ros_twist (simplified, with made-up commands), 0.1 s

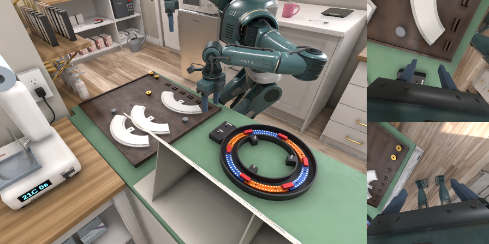R 415 -28 233, 0 0 -100, 0 -100 0, 110. L 275 474 74, 0 0 -100, -73 -68 0, 55. Base. Camera 380 1133 559, 1 -76 -65, -100 4 -5

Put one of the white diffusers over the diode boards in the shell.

right_twist: {linear: {x: 0.000, y: 0.000, z: 0.000}, angular: {x: 0.00, y: 0.00, z: 0.00}}
right_gripper: {position: 0.110}
left_twist: {linear: {x: 0.230, y: -0.138, z: -0.001}, angular: {x: 0.02, y: 0.04, z: 0.09}}
left_gripper: {position: 0.055}
cmd_vel: {linear: {x: 0.000, y: 0.000}, angular: {z: 0.00}}
